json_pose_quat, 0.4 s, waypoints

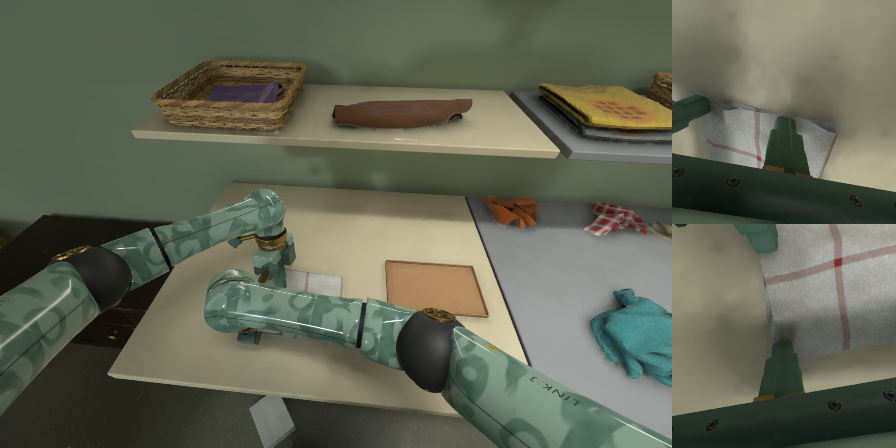R 357 184 835, 21 1 -98, 0 -100 -1, 0. L 464 177 837, -27 -8 -96, 95 -18 -25, 0. Base. Head 6 46. Camera 135 8 1406, 69 7 -72, 10 -99 0
{"right": {"position": [0.357, 0.184, 0.835], "rotation": [0.004, -0.995, 0.000, -0.104], "gripper": 0.000}, "left": {"position": [0.464, 0.177, 0.837], "rotation": [0.058, -0.757, -0.638, 0.130], "gripper": 0.000}, "base": [0.000, 0.000, 0.000], "head": [0.101, 0.800]}

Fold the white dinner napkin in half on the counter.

{"right": {"position": [0.359, 0.183, 0.832], "rotation": [0.001, -0.999, -0.004, -0.036]}, "left": {"position": [0.465, 0.177, 0.835], "rotation": [0.058, -0.757, -0.638, 0.131]}}
